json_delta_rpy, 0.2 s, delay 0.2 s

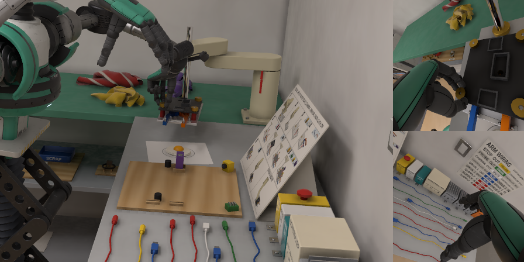R 393 -472 456, 0 0 -100, 100 0 0, 96, tips 15 -12 123, 21 106 124, 4 106 125, -13 107 122, -28 104 102. L 364 429 134, 0 0 -100, 61 -80 -1, 19, tips 15 -30 124, 24 -62 125, 7 -64 125, -10 -40 66, -21 -39 59. Base. Camera 566 -1638 713, -4 95 -31, 99 7 8

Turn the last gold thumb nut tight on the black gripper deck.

{"left": {"position": {"x": 0.2, "y": -0.9, "z": 0.3}, "rotation": {"roll": 0.0, "pitch": 0.0, "yaw": -16.2}, "grip": 0.01, "thumb": {"thumb_x": 0.1, "thumb_y": -1.0, "thumb_z": -0.2}, "ring": {"ring_x": 0.1, "ring_y": 0.1, "ring_z": -2.5}, "little": {"little_x": 0.4, "little_y": -1.2, "little_z": -2.3}}}
